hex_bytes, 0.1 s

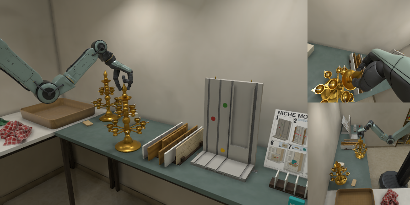R -176 313 1347, 0 100 0, 94 0 33, 15, tips 21 33 148, 21 79 151, 9 54 84, -13 50 74. Base. Camera 1484, -1 29 96, 100 3 0

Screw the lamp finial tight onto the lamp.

800800800800800800D537B07F48068477FB80F800800800800800800800800800
